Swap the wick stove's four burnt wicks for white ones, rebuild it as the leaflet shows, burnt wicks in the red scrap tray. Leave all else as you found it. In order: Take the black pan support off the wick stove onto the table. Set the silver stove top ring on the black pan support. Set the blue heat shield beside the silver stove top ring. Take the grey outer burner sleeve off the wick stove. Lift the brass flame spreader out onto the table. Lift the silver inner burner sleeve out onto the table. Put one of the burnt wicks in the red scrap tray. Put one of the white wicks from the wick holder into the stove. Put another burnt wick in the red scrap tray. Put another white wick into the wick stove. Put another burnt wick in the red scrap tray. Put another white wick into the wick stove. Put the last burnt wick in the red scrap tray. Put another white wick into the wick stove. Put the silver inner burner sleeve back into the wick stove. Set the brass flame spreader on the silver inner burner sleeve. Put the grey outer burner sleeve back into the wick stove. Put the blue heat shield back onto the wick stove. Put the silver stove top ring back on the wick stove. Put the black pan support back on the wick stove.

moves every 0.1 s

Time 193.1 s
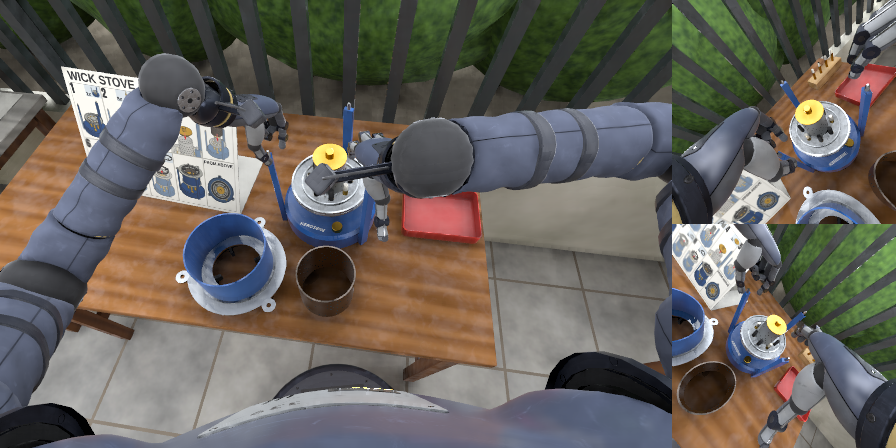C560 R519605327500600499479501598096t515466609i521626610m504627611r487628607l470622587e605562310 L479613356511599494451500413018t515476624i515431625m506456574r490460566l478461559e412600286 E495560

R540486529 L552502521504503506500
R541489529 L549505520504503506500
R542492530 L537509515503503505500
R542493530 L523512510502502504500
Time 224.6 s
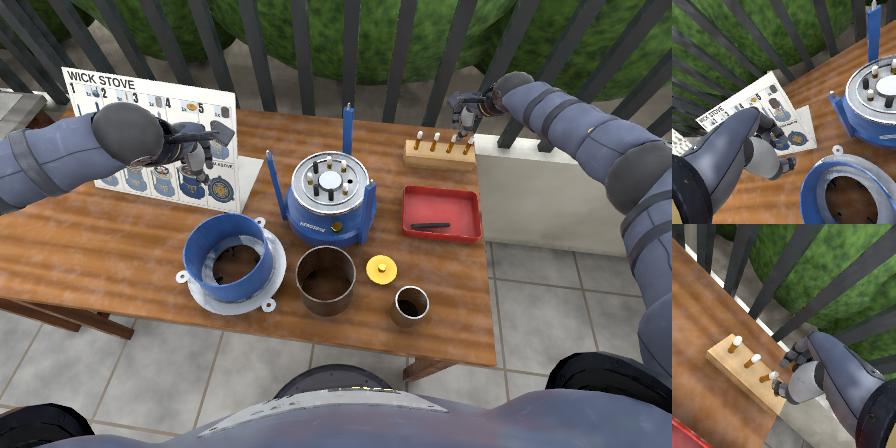C560 R583652408500600500492500600012t515528624i515566625m506544574r490540566l478539560e600577309 L445619349500600500508500400012t515472624i515434625m506456574r490460566l479461560e380565278 E495560

R500515500t500504500i500497500
R499513500t500505500i500496500
R500509500t500505500i500496500
R500504500t500504500i500495500
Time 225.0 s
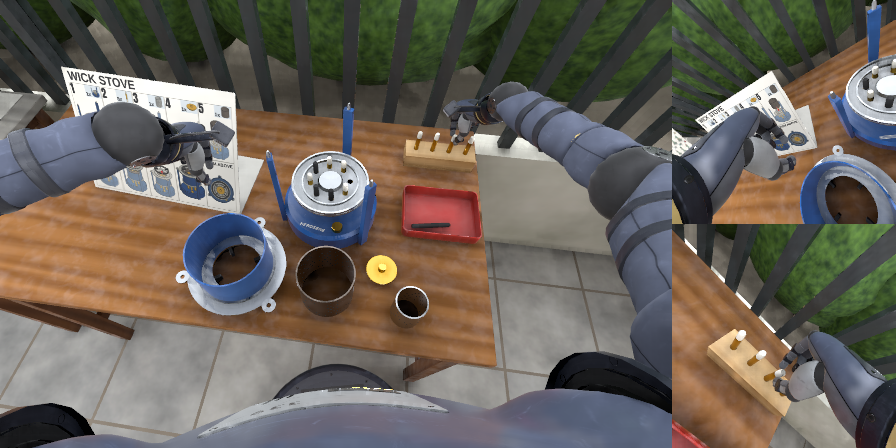C560 R583657408500600500492500600006t515532624i515562625m506543574r490540566l478539560e596580310 L445619349500600500508500400012t515472624i515434625m506456574r490460566l479461560e380565278 E495560

Rt500504500i500495500
Rt500504500i501495500
Rt500504500i501495500
Rt500503499i500497499
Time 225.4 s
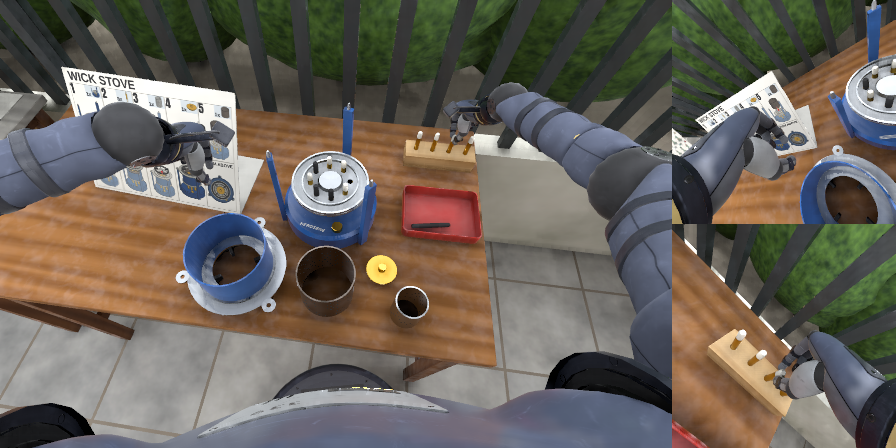C560 R583657408500600500492500600002t515535625i516558626m506543574r490540566l478539560e596580310 L445619349500600500508500400012t515472624i515434625m506456574r490460566l479461560e380565278 E495560

Rt501507497i501493497m500500498r500500498l501500498
Rt501511496i502489495m500500497r500500497
Rm500500497l501501497
R500498500m500500497r500500497l501500497
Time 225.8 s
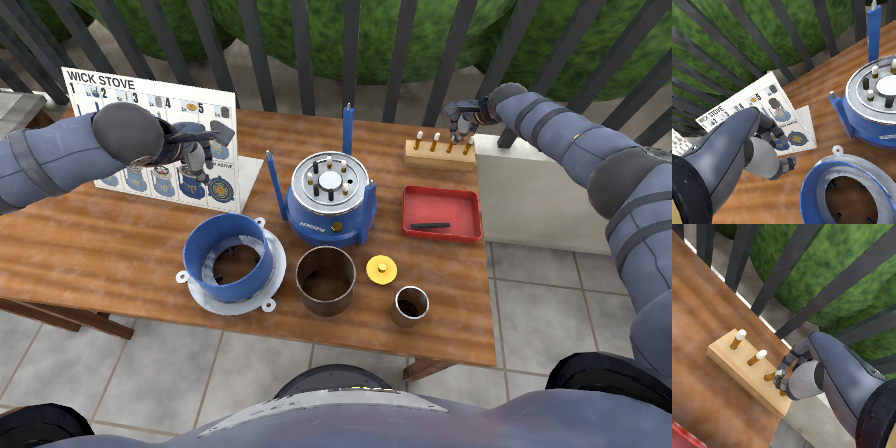C560 R583657408500600500492500600000t515535624i516557625m506544571r490540564l479540557e596580310 L445619349500600500508499400012t515472624i515434625m506456574r490460566l479461560e380565278 E495560

R500490500i501490497m500500497r500500497
R500480500t501507498i501494498m500500497r500500497l500500498
R499470500500499500500t501504499i500497499m500500497r500500497l500500498
R497464498499498500500m500500497r500501498l500501498
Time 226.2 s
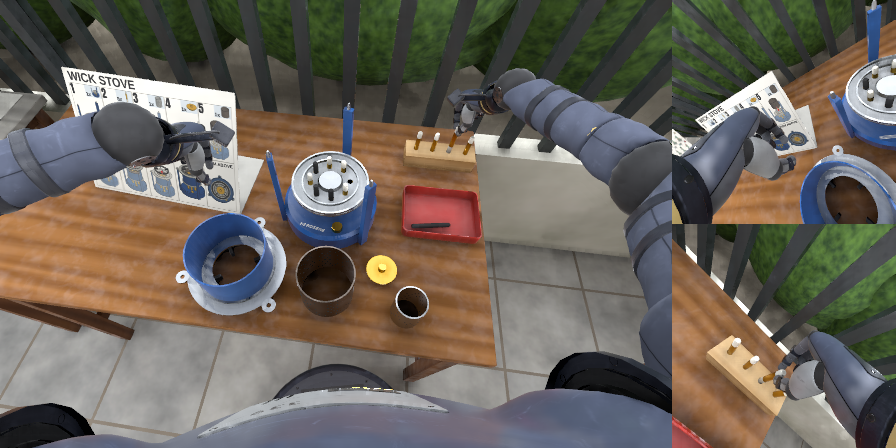C560 R583647408500600500491500600001t515535624i516558625m506544568r490540560l479540554e600576309 L445619349500600500508499400012t515472624i515434625m506456574r490460566l479461560e380565278 E495560

R485465491499492500500i500496499e519481495
R472471483500486500500r500502499e519485494
R463478477500483500500i501495499e517488492
R458481475500482500500t500506498i501493498
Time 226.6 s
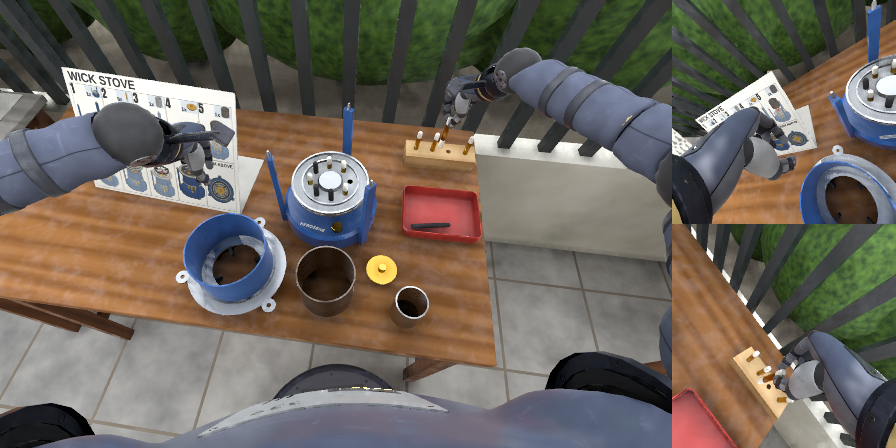C560 R573637402501600501475500597001t515535624i516558625m506544566r490541559l479540553e608570306 L445619349500600500508499400012t515472624i515434625m506456574r490460566l479461560e380565278 E495560

R455483474499481500500t500507498i501492498m500501499r499501499l500501499
R454485474499481501500t500509497i501491497m500501498r499501498
R453486473499481501500t501510497i502491497m500501497l500501498
R454486473499481500500t502511497i502490496r500501498
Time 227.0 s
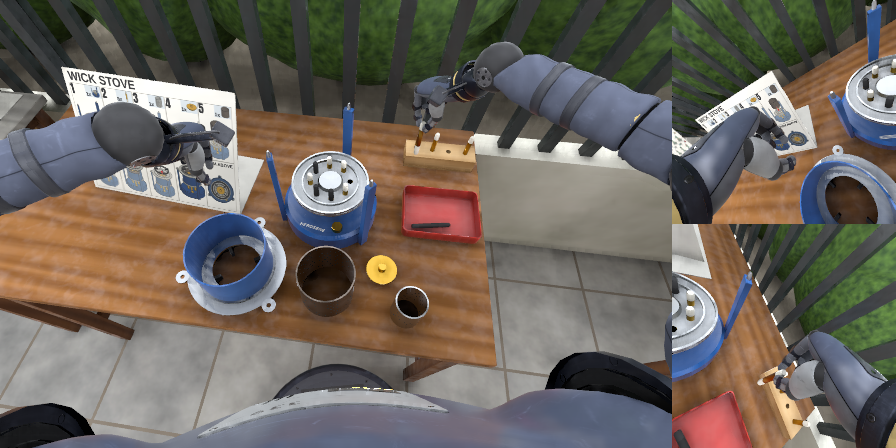C560 R551629389501600500446500584001t515535624i516557625m507545564r490543557l478542552e610568305 L445619349500600499508499400012t515472624i515434625m506456574r490460566l479461560e380565278 E495560

R454487473499481500500
R453488474500481501500e493496507
R453489473500481501500t501507498i501493498
R454490473499481500500t500505498i500494498
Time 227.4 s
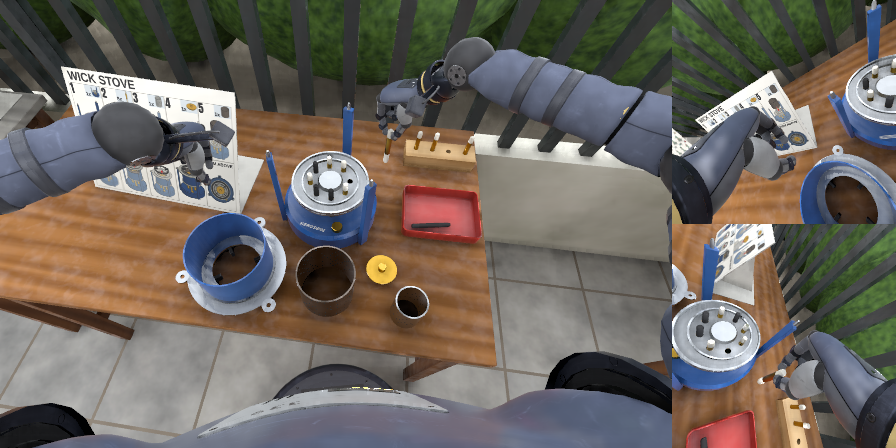C560 R531624378501600500425500566001t516536624i516558625m507545563r490543556l478542551e608567308 L445619349500600500508499400012t515472624i515434625m506456574r490460566l479461560e380565278 E495560

R454492473499481500500t500504499i500496499m500499501r500499501l500500501
R456495474500482501500m500499502r500499502l500499502
R466502480500486501500m500499503
R478508487499490500500r500500502
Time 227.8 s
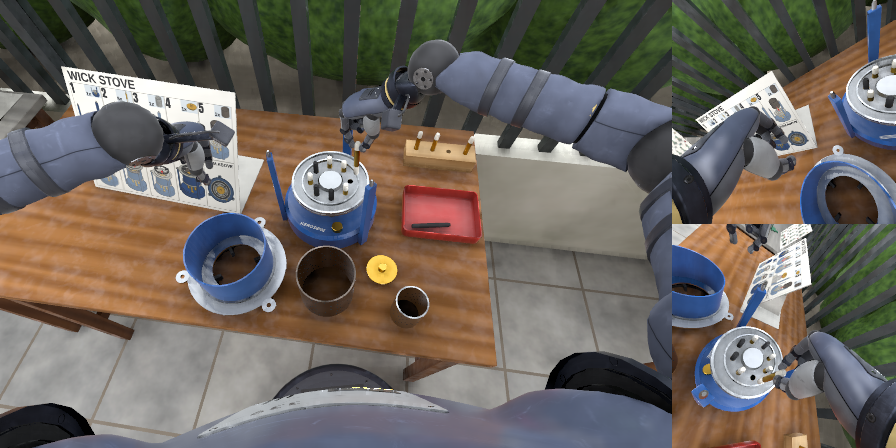C560 R516623369500600500412500548001t515535624i516558626m507544565r490542558l478541553e601568312 L445619349500600500508500400012t515472624i515434625m506456574r490460566l479461560e380565278 E495560

R490507494
R497502498500498500500
hold
hold
R500500500
